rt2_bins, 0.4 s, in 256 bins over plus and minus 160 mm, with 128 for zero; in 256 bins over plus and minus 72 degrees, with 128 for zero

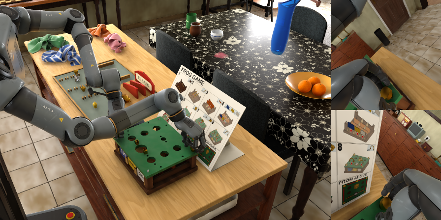R 701 -233 128, -1 0 -100, 68 -73 0, 35, tips 17 21 124, 26 72 125, 6 73 125, -13 41 66. L 434 -59 128, 1 0 -100, -4 100 0, 36, tips 17 -21 123, 26 -73 124, 6 -73 124, -13 -40 66. Base. Camera 326 -1125 983, 23 78 -58, 96 -29 -1

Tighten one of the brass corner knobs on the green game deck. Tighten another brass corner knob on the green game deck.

0 127 128 128 129 128 200 160 128 128 128 128 128 128 128 128 128 128 128 128 129 129 127 128 129 85 159 128 128 128 128 128 128 128 128 128 128 128 128 128 128 128
